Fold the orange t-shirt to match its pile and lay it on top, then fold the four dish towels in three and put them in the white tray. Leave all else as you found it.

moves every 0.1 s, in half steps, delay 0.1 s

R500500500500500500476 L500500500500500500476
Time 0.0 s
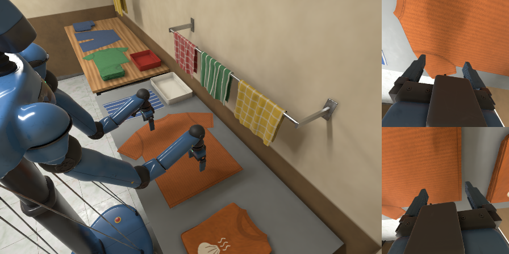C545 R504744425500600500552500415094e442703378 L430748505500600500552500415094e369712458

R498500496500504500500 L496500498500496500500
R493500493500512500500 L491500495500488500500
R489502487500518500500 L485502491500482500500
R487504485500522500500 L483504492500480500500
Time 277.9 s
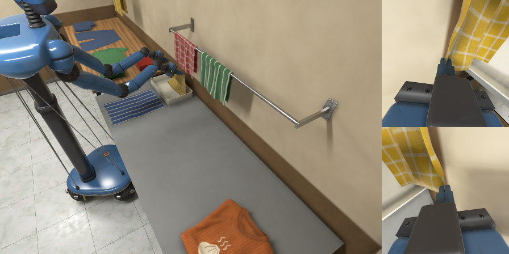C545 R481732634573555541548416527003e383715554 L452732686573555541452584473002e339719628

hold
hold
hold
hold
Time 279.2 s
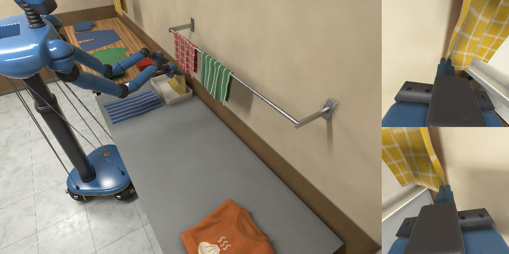C545 R481734634573555541548416527003e383715554 L452734686573555541452584473002e339720628

R496532496500500502500 L496532498
R496534496 L496534496498500502500
R496534496 L494534497
R496530496 L496530496
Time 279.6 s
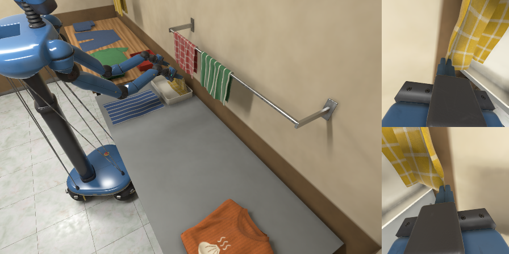C545 R480742633573555541548417527003e381717552 L451742685572556541451583472002e337721627

R496524498 L496524498
R496514498498500502500 L498512498
L498504500
R500498500500500500500
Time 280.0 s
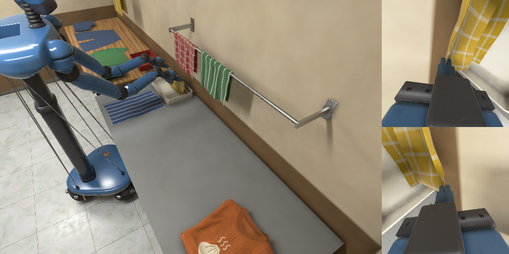C545 R480745633572556541549417528003e381718552 L450745685572556541451583472002e336722627

hold
hold
hold
hold
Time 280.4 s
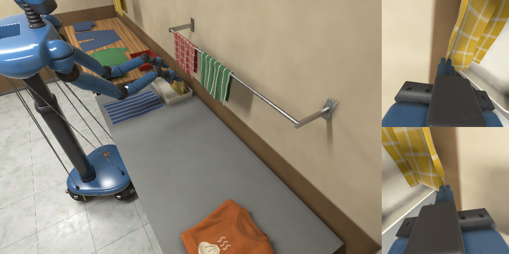C545 R480745633572556541549417527003e381718552 L450745685572556541451583472002e336722627

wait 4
R498484500 L500484498
R498468500 L500468498
R496460498 L498460498
R496460498 L496460498
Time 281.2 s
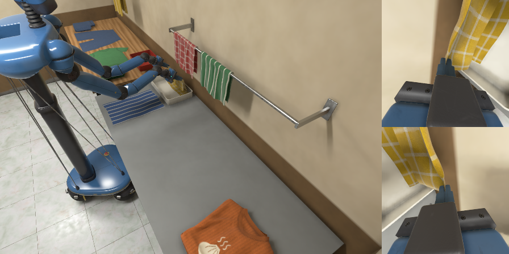C545 R479741633572556541549417527003e381717552 L450741685572556541451583472002e337721627

R496460496 L494460497
R494460497 L493460495
R491464495 L491462495
R489464493 L489464493
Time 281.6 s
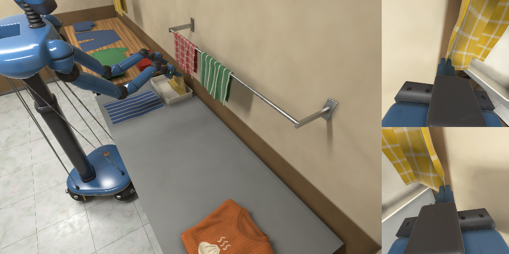C545 R478732632572556541549417527003e381717552 L449732684572556541451583472002e337721627

R485466491 L485466491
R479468488 L481468488
R470470481 L470472483
R464474477 L464474477
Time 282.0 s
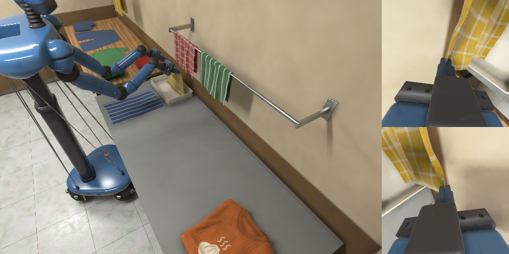C545 R474725630572556541549417527003e379720551 L445725682572556540451583472002e335723626

R462484475 L462482475
R462490475 L462492475
R462496475 L460498476
R462500475 L462500475
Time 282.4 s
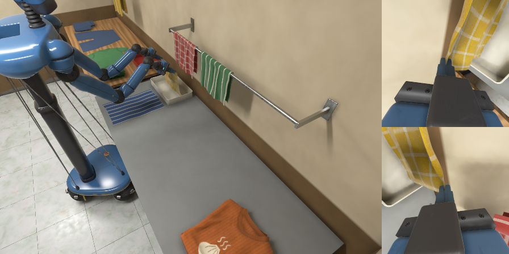C545 R465722624572556541549417527003e374725547 L436722676572556541451583472002e329728622

R462500477 L462500475
R464500477 L464500477
R466500479 L466500479
R470500481 L470500481
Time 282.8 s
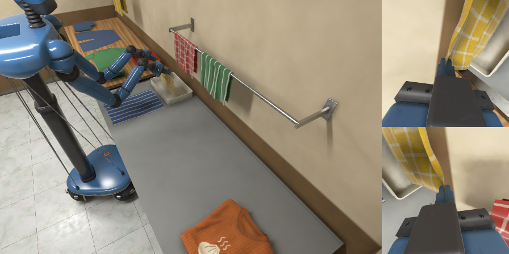C545 R457722619572556541549417527003e368729543 L428722671572556541451583472002e323732619

R474500484 L474500484
R479500486 L479500486
R481502488 L481500488
R483502490 L483502490
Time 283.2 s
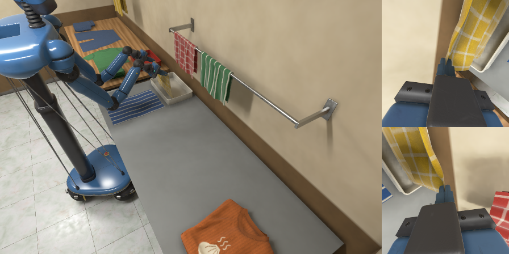C545 R451722615572556541549417527003e365732540 L422722668572556541451583472002e319734617

R485500491 L485500491
R487502491 L487502493
L494500497
hold
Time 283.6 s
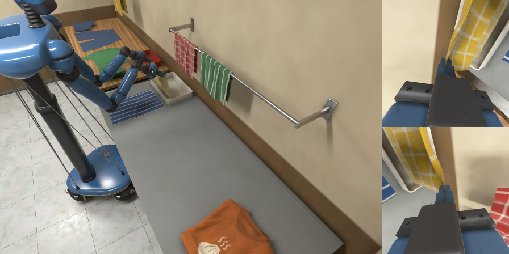C545 R448723614572556541549417527003e363733538 L419722666572556541451583472002e317735616

L500500500
hold
hold
hold
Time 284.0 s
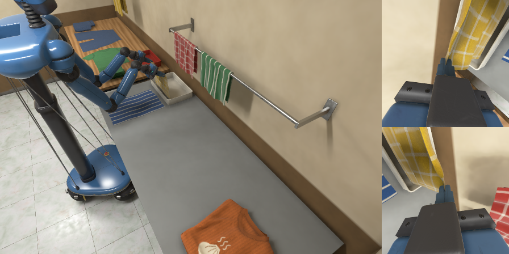C545 R449723614572556541549417527003e363733538 L419722666572556540451583472002e317735616

hold
hold
hold
hold
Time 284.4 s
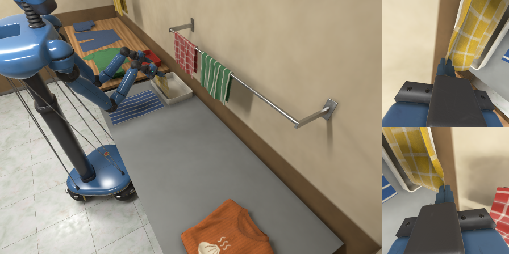C545 R448723614572556541549417527003e363733538 L419722666572556541451583472002e317735616

hold
hold
hold
hold
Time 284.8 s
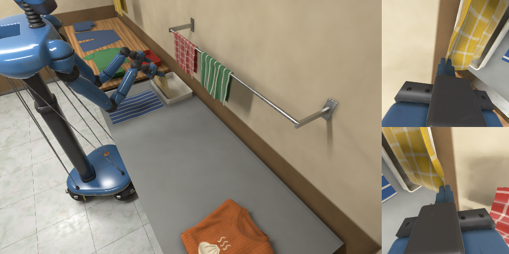C545 R449723614572556541549417527003e363733538 L419722666572556540451583472002e317735616

hold
hold
hold
hold
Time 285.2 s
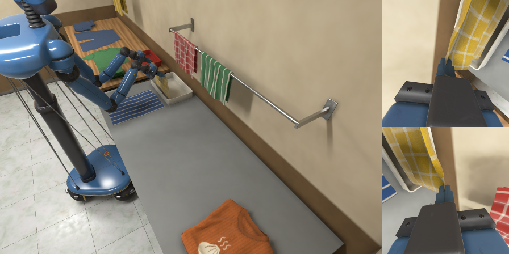C545 R449723614572556541549417527003e363733538 L419722666572556540451583472002e317735616

hold
R506502503 L506502503
R513506509 L515506509
R519506512 L519508512502500500500
R523508514 L521510514
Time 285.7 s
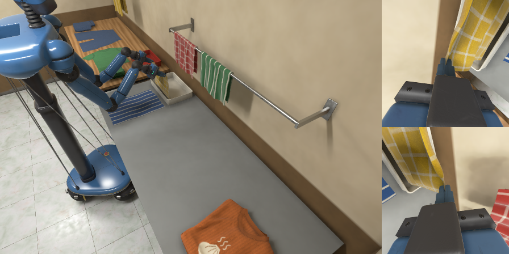C545 R451724615572556541549417527003e364732540 L422724668572556541451583473002e318735617

R526508516 L524508516
R528506517 L528508515
R530506517 L530506517
R530508519 L530508519
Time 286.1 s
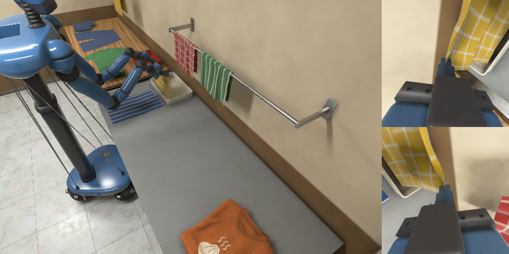C545 R458725619572556541549417527003e368730542 L428726671572556541451583473002e322732619

R528510517 L530510517
R526512516 L526512516
R523516514 L523514514
R521518512 L519518512
